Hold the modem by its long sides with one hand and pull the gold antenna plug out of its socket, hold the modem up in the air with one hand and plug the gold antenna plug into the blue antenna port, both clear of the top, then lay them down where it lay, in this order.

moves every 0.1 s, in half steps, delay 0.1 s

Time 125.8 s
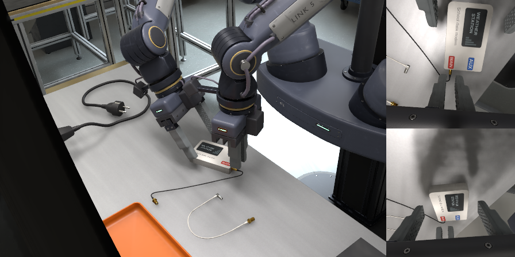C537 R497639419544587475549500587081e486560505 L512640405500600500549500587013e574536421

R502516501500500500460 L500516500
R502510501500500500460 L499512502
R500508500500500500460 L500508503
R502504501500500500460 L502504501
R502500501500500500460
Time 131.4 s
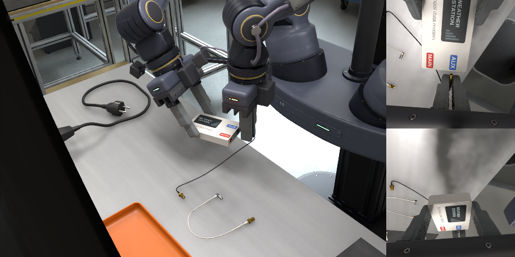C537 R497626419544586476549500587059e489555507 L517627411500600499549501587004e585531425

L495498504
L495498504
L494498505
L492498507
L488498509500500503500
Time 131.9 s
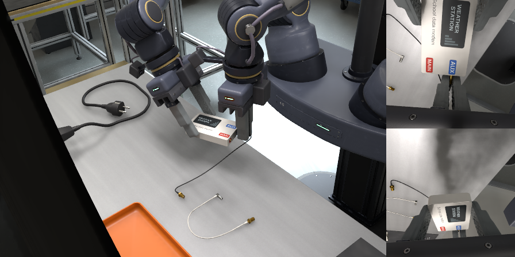C537 R497626419544587476549500587059e489555508 L516627412501600499548501587004e583531426

L486498509502500504500
L483498513
L483498513
hold
hold
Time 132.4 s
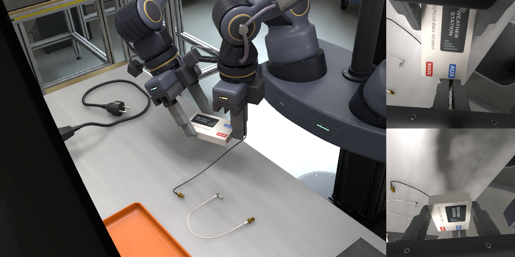C537 R496626420543587476549500587059e489555508 L514628413501600499548500588004e582531426

L498496503
L506496499
L511496496500500503500
L511498496500500500500
L508500499
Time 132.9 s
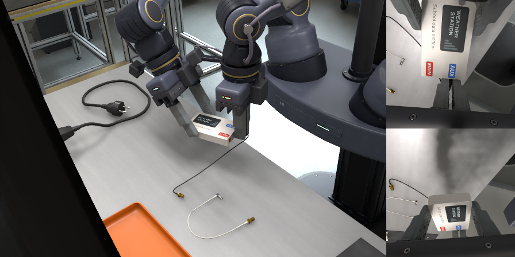C537 R497625419544586475549500587059e489555507 L515627412500600499548501587004e583531426

L506500499
hold
hold
hold
hold
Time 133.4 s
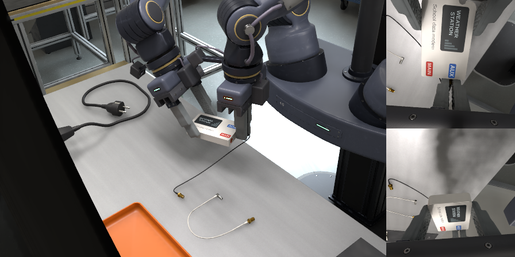C537 R497626419544586475549500587059e489555507 L516627412500600500548500587004e583531425

hold
L503498500498500499516
hold
hold
hold
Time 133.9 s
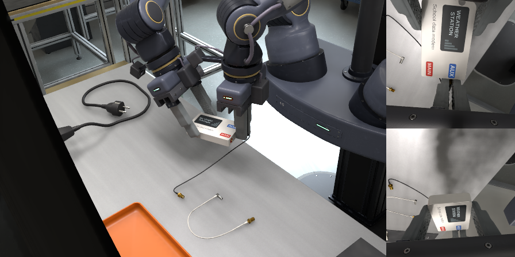C537 R497626419544586475549500587059e489555507 L516627412500600499548501587004e583531426

hold
hold
R502506507500502500500 L504496501
R503518520500510500500 L508488499
R504532535500518500500 L514480495
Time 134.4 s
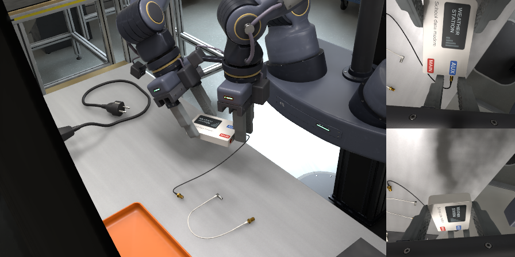C537 R497627420543587475550500587059e489555508 L516627412501600499548501587020e583531426

R506546549500524500500 L518472493
R507552555500528500500 L519470491500500500524
R508548550500526500500 L518472493
R505540544500522500500 L516476492
R505528531501516498500 L514480495
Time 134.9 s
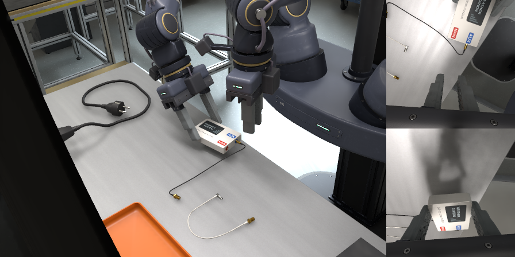C537 R498639432537587466568500573059e490551519 L520620410501600499548501587020e589529425

R503516520500510500500 L511486496
R503512512500506500500 L508488496
R501506508
L503496500
hold
